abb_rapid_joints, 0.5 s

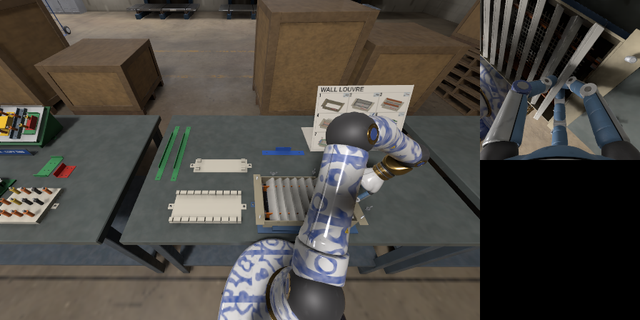R joints 12 49 -53 95 48 88 10, 384 -245 926, -3 49 -87, -2 -87 -49, 1, tips 0 -13 146, 4 2 147, -6 3 146. Torso joints 525. Base. Head 0 49. Camera 18 151 1546, 66 0 -75, 0 -100 0
MoveAbsJ [12.2,49.0,-53.0,95.4,47.6,88.3,9.5], vmax, fine, tool0;
g_MoveTo 0.7;
Set_thumb [0.0,-12.9,146.0];
Set_index [4.3,2.5,146.6];
Set_middle [-6.5,3.0,146.0];
Set_torso [524.7];
Set_base [0.0,0.0,0.0];
Set_head [0.1,48.7];

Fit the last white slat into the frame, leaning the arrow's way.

MoveAbsJ [11.7,48.5,-53.1,95.8,47.5,88.2,9.7], vmax, fine, tool0;
g_MoveTo 33.4;
Set_thumb [0.0,-25.0,146.8];
Set_index [20.7,11.8,147.2];
Set_middle [-22.0,13.1,146.6];
Set_base [0.0,0.1,0.0];
